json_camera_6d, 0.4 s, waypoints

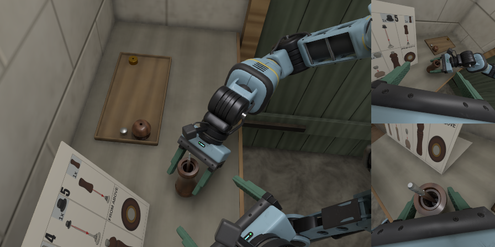R -3 134 769, -47 83 29, -75 -55 36, 70. L 44 135 507, -43 -25 86, 75 -63 19, 110. Base. Camera 766, 5 -59 -80
{"right": {"position": [-0.003, 0.134, 0.769], "rotation": [-0.461, 0.049, -0.886, -0.753, -0.550, 0.361], "gripper": 0.070}, "left": {"position": [0.044, 0.135, 0.507], "rotation": [-0.493, -0.736, -0.463, 0.754, -0.627, 0.194], "gripper": 0.110}, "base": [0.000, 0.000, 0.000]}

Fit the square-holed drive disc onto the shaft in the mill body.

{"right": {"position": [0.044, 0.059, 0.796], "rotation": [-0.528, 0.005, -0.849, -0.675, -0.609, 0.416], "gripper": 0.070}, "left": {"position": [0.043, 0.135, 0.507], "rotation": [-0.493, -0.736, -0.463, 0.755, -0.627, 0.194], "gripper": 0.110}, "base": [0.000, 0.000, 0.000]}
